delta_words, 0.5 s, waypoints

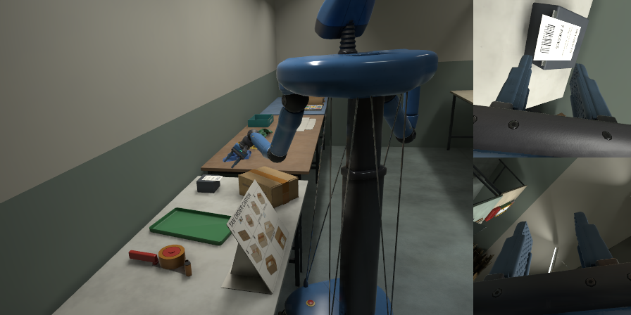R 943 236 2039, 30 20 93, -76 -54 36, 50. L -88 682 2033, -69 72 -2, -72 -68 14, 46. Base. Camera 850, -2 30 95, 100 7 0

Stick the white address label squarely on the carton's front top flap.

R right 0 L left 18 down 8 near 1 tipnear 3 cw 1 tipleft 3 B500500500
